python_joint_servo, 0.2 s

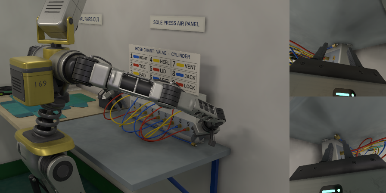R joints 69 41 -98 41 -33 60 -98, 573 -285 49, 21 68 -70, -95 30 0, 30. L joints 68 41 -88 37 -47 62 -89, 588 326 51, 25 -58 -78, 91 40 0, 63. Torso joints 456. Base. Camera -528 -1244 617, 61 75 -25, 77 -63 1
right.servo_j([1.203, 0.721, -1.706, 0.718, -0.568, 1.053, -1.718])
right.gripper.move(0.030)
left.servo_j([1.178, 0.718, -1.542, 0.641, -0.822, 1.077, -1.562])
left.gripper.move(0.063)
torso.move(0.456)
base.move(0.000, 0.000, 0.000)

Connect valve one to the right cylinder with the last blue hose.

right.servo_j([1.161, 0.627, -1.687, 0.575, -0.556, 1.099, -1.782])
left.servo_j([1.179, 0.718, -1.542, 0.639, -0.822, 1.078, -1.563])
